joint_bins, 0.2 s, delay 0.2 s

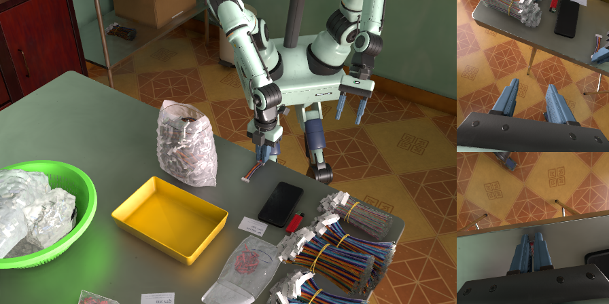R joints 18 24 19 106 -39 47 68, 356 -235 21, 0 0 -100, 71 70 -1, 10. L joints -75 18 -59 126 31 11 130, 357 24 130, 46 -33 -83, -58 -82 0, 49. Torso joints 260. Camera 1445 -579 1029, -74 16 -66, 21 98 1

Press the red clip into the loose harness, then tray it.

128 130 127 128 127 126 129 27 128 128 128 128 128 128 128 133 128
